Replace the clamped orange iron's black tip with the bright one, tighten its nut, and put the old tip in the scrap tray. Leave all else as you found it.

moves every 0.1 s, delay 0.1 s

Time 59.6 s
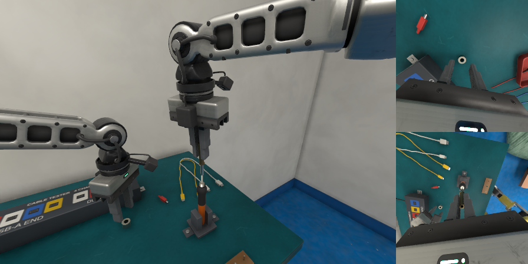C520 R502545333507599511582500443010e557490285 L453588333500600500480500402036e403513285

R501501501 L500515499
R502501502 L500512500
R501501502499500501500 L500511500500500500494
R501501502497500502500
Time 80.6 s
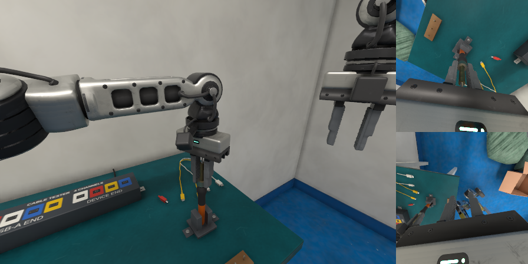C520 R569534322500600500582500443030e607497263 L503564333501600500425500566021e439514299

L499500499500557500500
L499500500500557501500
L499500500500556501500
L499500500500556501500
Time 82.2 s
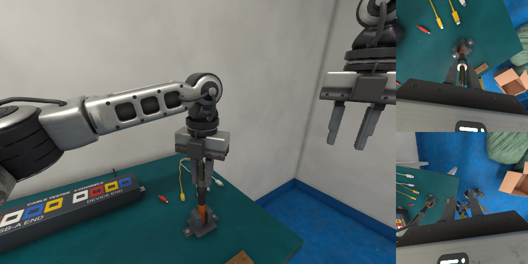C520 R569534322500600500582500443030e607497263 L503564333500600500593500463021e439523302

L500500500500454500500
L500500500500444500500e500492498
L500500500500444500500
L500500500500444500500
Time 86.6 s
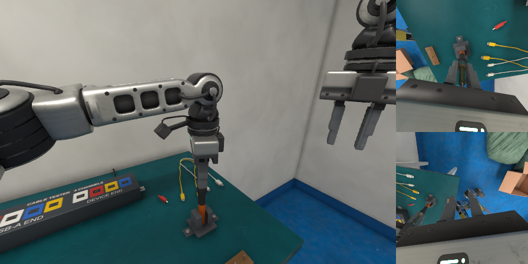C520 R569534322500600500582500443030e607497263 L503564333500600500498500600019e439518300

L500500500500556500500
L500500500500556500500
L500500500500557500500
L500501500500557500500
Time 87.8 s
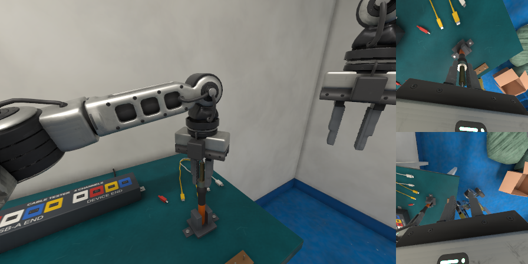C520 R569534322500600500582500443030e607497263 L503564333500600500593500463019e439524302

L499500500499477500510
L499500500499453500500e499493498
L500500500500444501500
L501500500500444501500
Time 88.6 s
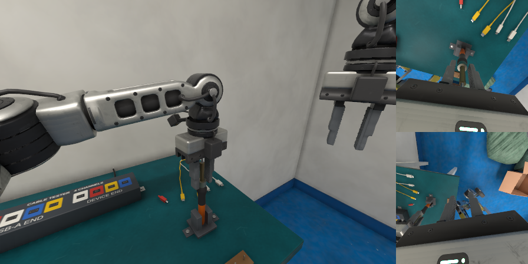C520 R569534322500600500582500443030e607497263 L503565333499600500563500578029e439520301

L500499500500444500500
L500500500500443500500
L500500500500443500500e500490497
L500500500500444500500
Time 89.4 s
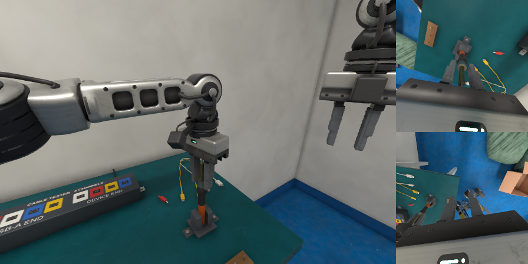C520 R569534322500600500582500443030e607497263 L503565333500600500422500563029e439515299

L500500500500444500500
L500500500500444500500
L500500500500444500500e503488495
L500500500500444500500
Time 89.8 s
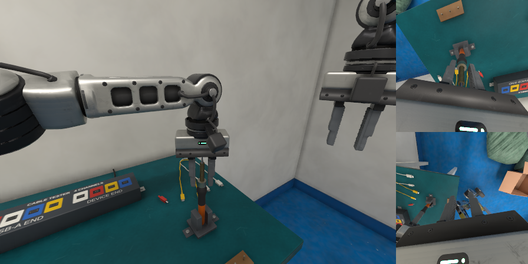C520 R569534322500600500582500443030e607497263 L503565333501600500401501485029e440512298

L500499500500444500500
L500500500500444500500
L500500500500444500500
L500500500500444500500
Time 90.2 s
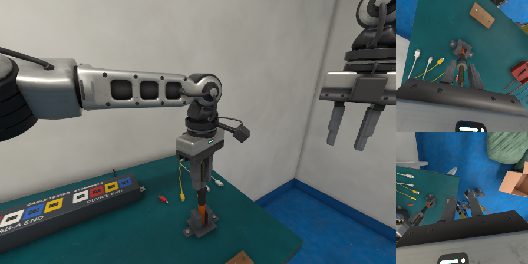C520 R569534322500600500582500443030e607497263 L503565333500600500445500417029e441507296

L500500500500444500500
L500499500500447500500
L500500500500467500500
L500500500500488500500
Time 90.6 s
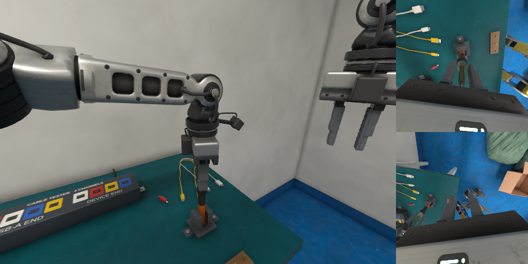C520 R569534322500600500582500443030e607497263 L503564333500600501529501404029e443502293

hold
L500500500500500500470
hold
hold
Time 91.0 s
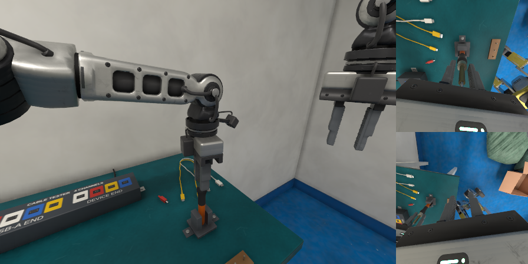C520 R569534322500600500582500443030e607497263 L503565333500600501533501406020e443502293

hold
L500500500500504500500
L500500500500522500500
L500500500500541500500
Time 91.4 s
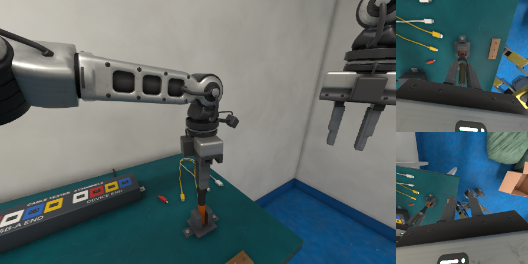C520 R569534322500600500582500443030e607497263 L503565333500600501527501404020e443503294

L500500500499550500500
L500500500499551500500
L500500500500552500500
L500501500500552500500
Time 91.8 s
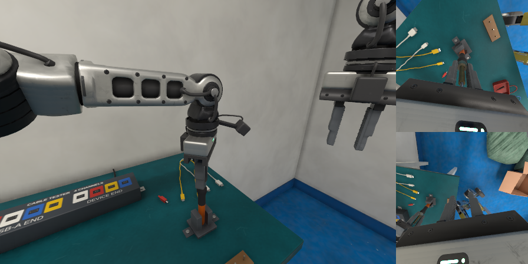C520 R569534322500600500582500443030e607497263 L503565333500600500456500410020e441507296

L500501500500552500500e498507503
L500501499500552500500
L500501499500552500500
L500501499500552500500
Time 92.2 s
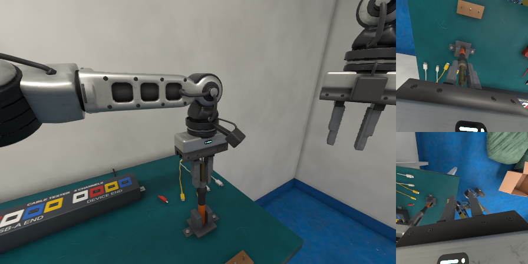C520 R569534322500600500582500443030e607497263 L503564334500600500410500457020e440510297

L500501500500552500500
L500501500500552500500
L500501500500552500500
L500501500500552500500
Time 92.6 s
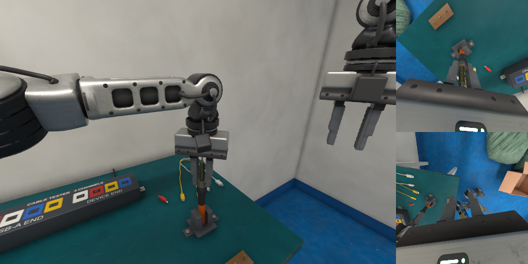C520 R569534322500600500582500443030e607497263 L503564333500600500405500533019e439514299

L500501500500552500500
L500501500500552500500
L500501500500551500500
L500501500500551500500e500503501
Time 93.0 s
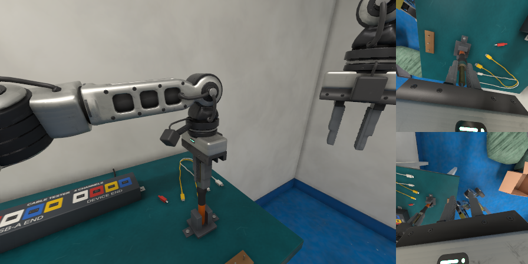C520 R569534322500600500582500443030e607497263 L503564333500600500464500593019e439518300

L500501500500552500500
L500502500500552500500
L500502500500552500500
L500502500500552500500
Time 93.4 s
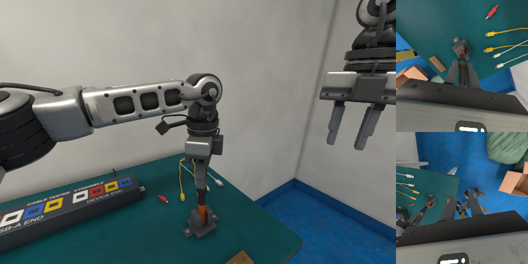C520 R569534322500600500582500443030e607497263 L503564333500600500529500596019e439519301

L500502500500553500500
L500501500500553500500
L500501499500553500500
L500501499500552500500
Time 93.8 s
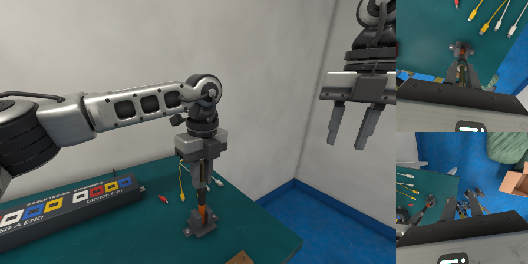C520 R569534322500600500582500443030e607497263 L503565334500600500592500539021e439522302

L499501500500546500500
L499500500500538500500
L500500500500530500500
L500500500500522500500
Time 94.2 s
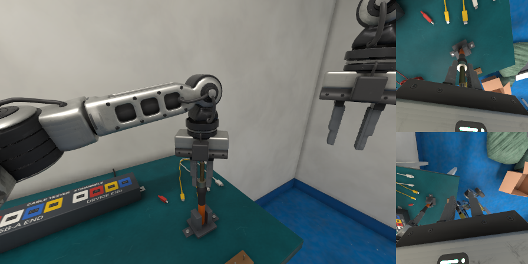C520 R569534322500600500582500443030e607497263 L503565333500600500599500483021e439524302

L500500500500512500500
hold
hold
L500500500500513500500
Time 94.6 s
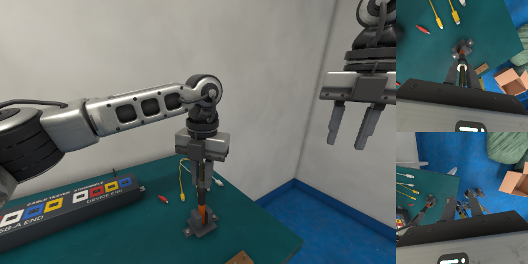C520 R569534322500600500582500443030e607497263 L503565333500600500593500463020e439524302

L500500500500526500500
L500500500500525500500
L500500501500519500500
L500500500500511500500
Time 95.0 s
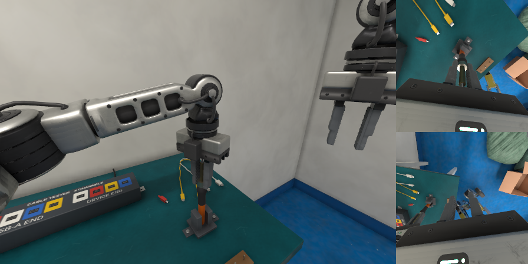C520 R569534322500600500582500443030e607497263 L503565333500600500578500437021e440525302

hold
hold
L500500500500478500510
L500500500500454500509e499493498
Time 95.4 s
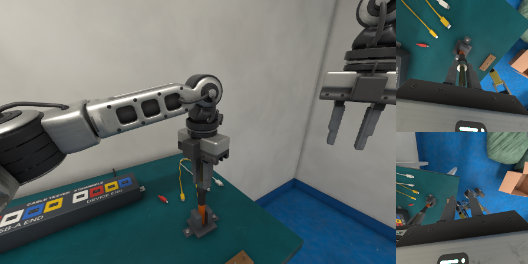C520 R569534322500600500582500443030e607497263 L503565333500600500574500432021e439525302

L500499500500445500500
L499499500500445500500
L500499500500444500500
L500500500500444500500
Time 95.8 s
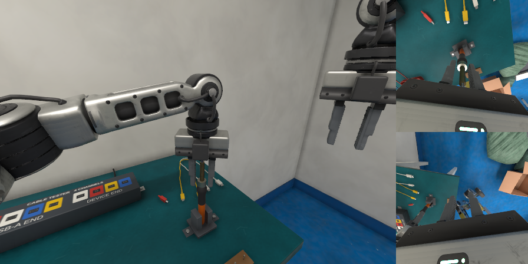C520 R569534322500600500582500443030e607497263 L503565333500600500600500499030e439522302

L500500500500444500500
L500499500500448500500
L500499500500467500500
hold
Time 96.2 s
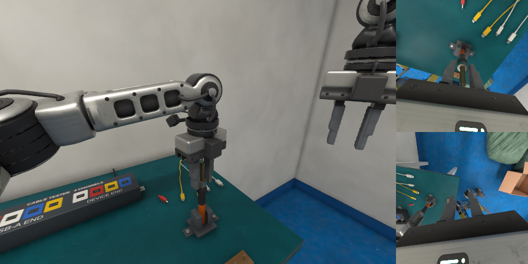C520 R569534322500600500582500443030e607497263 L503564333500600500569500572030e439521301

hold
L500500500500500500470
hold
hold
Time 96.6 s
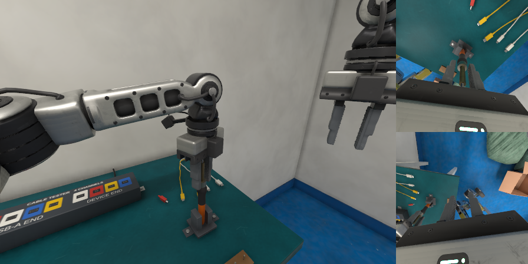C520 R569534322500600500582500443030e607497263 L503564333500600500561500579020e439520301

hold
L500500500500502500500
L500501500500508500500
L500502500500516500500
L500502499500525500500
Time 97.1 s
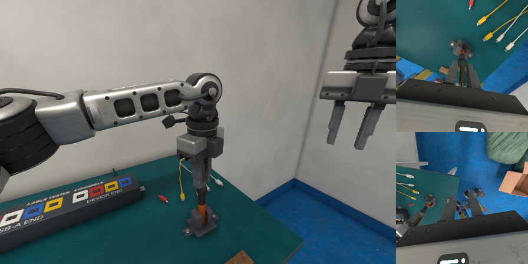C520 R569534322500600500582500443030e607497263 L503564334500600500564500577021e439520301

L500502499500530500500
L499502500500526500500
L499501500500519501500
L499501500500511501500
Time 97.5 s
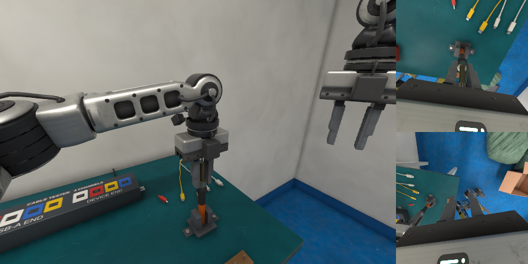C520 R569534322500600500582500443030e607497263 L503565333500600500588499548021e439522302

hold
hold
L500501500499513500500
L500501500499526500500
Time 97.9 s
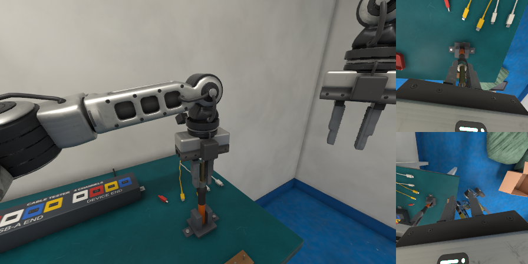C520 R569534322500600500582500443030e607497263 L503565333500600500592500539020e439522302

L500501500500525500500
L500501499500519500500
L499501500500511500500
hold
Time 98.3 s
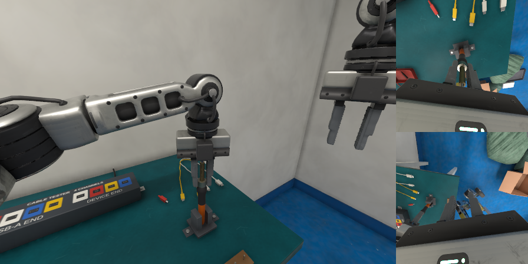C520 R569534322500600500582500443030e607497263 L503565333500600500600500506021e439523302

hold
L499501500500514500500
L499501500500526500500
L499500500500526501500
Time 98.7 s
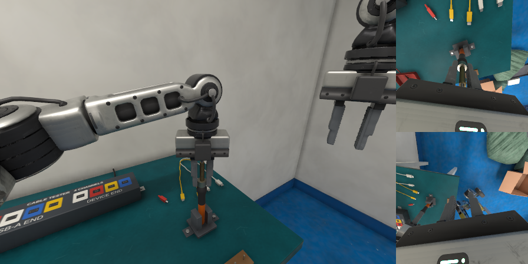C520 R569534322500600500582500443030e607497263 L503565333500600500600500496021e439523302

L500500500500519501500
L500500500500510500500
hold
hold
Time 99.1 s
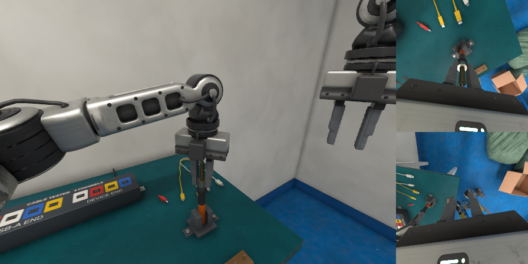C520 R569534322500600500582500443030e607497263 L503565333500600500595500468021e440524302

L500500500500513500500e499497499
L500500500500526500500
L500500500500526500500
L500500500500519500500
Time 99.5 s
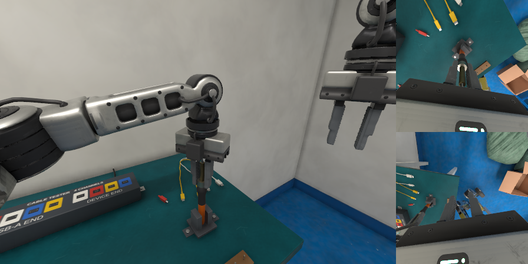C520 R569534322500600500582500443030e607497263 L503565333500600500587500451020e439524302

L500500500500511500500
hold
hold
L500500500500477500510
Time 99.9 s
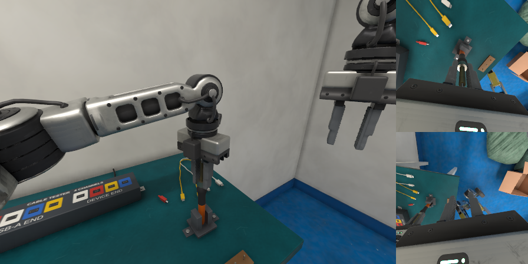C520 R569534322500600500582500443030e607497263 L503565333500600500577500436021e439524302

L500500500500454500500
L500499500500445500500
L500499500500445500500
L500499500500445500500
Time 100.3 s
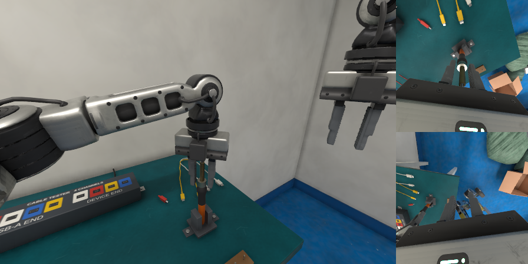C520 R569534322500600500582500443030e607497263 L503565333500600500600500495031e439523302

L500499500500444500500
L500500500500444500500
L500500500500448500500
L500499500500467500500
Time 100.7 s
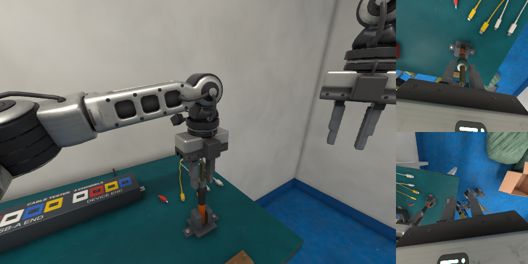C520 R569534322500600500582500443030e607497263 L503565333500600500578500562031e439521302

hold
hold
L500501500500500500469
hold
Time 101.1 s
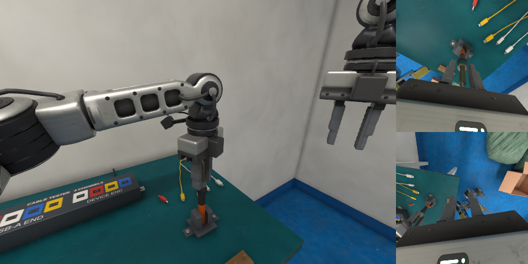C520 R569534322500600500582500443030e607497263 L503564333500600500557500582031e439521301

hold
hold
hold
hold
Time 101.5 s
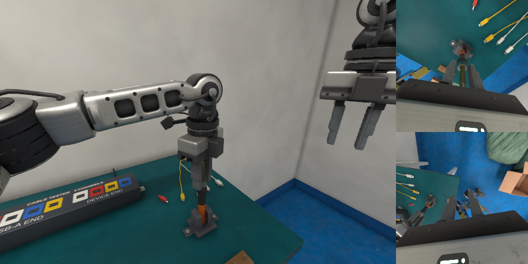C520 R569534322500600500582500443030e607497263 L503564333500600500557500582020e439521301

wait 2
L499500500500502500500
L499501500500508500500
L499501500500516500500
L500501500500525500500e500499500
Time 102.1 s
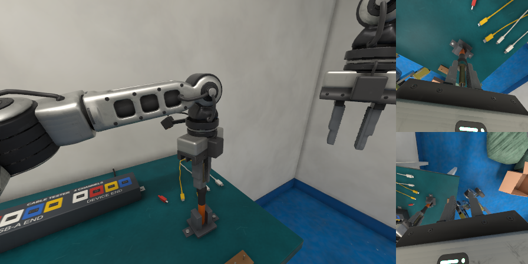C520 R569534322500600500582500443030e607497263 L503564334500600500563500578021e439521301

L500501499500529501500
L500501499500526501500
L500501499500519500500
L499501500500510500500
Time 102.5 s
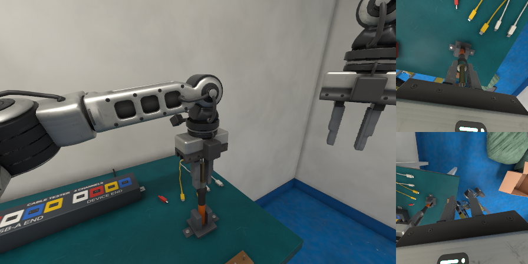C520 R569534322500600500582500443030e607497263 L503565333500600500585500552021e439521301

hold
hold
L499501500499500500510
hold
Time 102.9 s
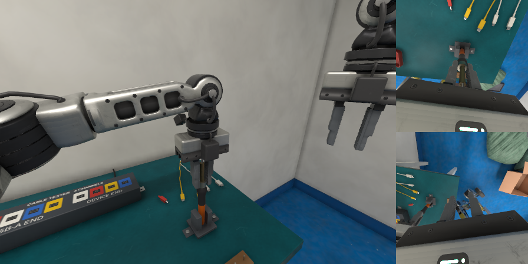C520 R569534322500600500582500443030e607497263 L503565333500600500590500544020e439522302

hold
hold
L501498500500499500529
L501492500
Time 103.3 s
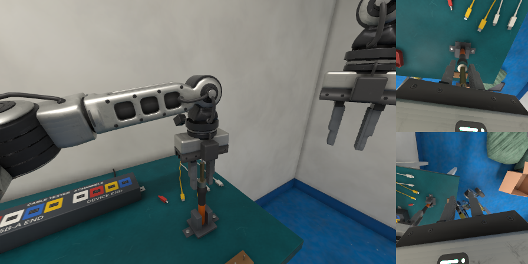C520 R569534322500600500582500443030e607497263 L502565333500600499590500544030e439522302

L500483500
L500471500
L500462500
L500458499e509473490
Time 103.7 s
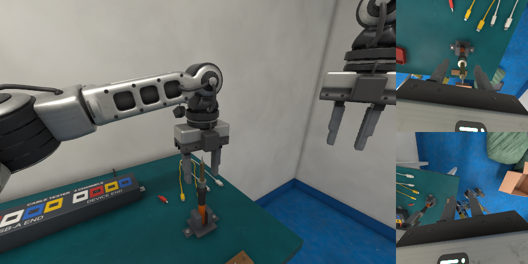C520 R569534322500600500582500443030e607497263 L503558333500600499590500545059e440518301

L498459498500499500500e507470487
L489464494501494500500e496471486
L479472489500488500500e482476486
L472483485500484500500e472479485
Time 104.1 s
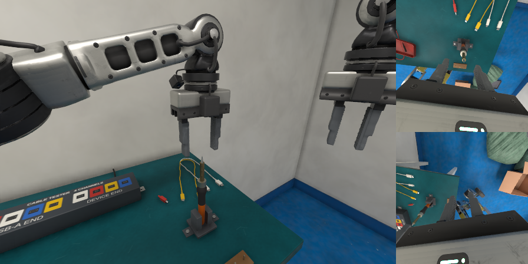C520 R569534322500600500582500443030e607497263 L501541332500600500588500548059e442506296

L470493483500483500500e467484485
L470497482500483500500e467490487
L471497483499483500500e469494488
L477497487499486500500
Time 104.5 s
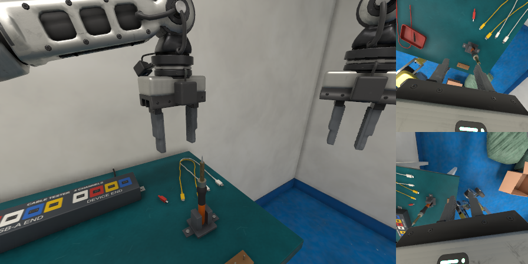C520 R569534322500600500582500443030e607497263 L488536325500600500574500568059e428500289

L484498491500491500500
L492499496500496501500
hold
L500500500
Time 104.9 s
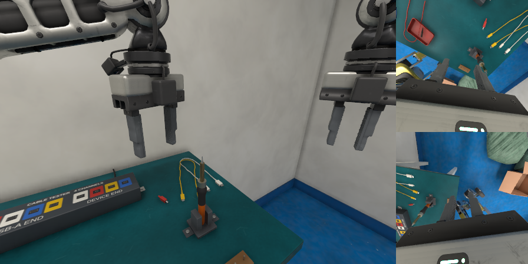C520 R569534322500600500582500443030e607497263 L481535321500600500563500578059e421499286

L500500500500500500500
hold
hold
hold
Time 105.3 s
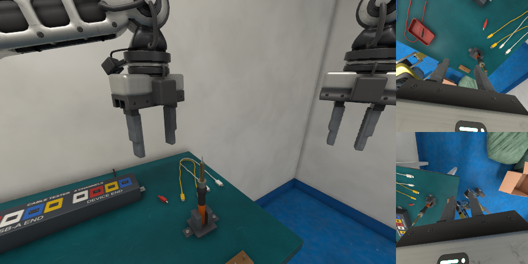C520 R569534322500600500582500443030e607497263 L481535321500600500563500578059e421499286

hold
hold
hold
hold
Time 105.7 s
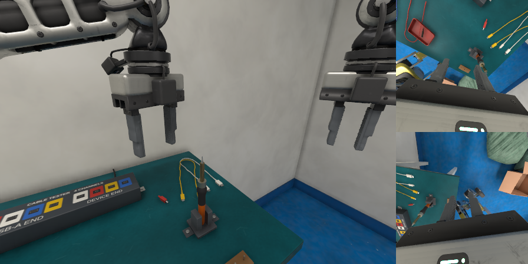C520 R569534322500600500582500443030e607497263 L481535321500600500563500578059e421499286

done
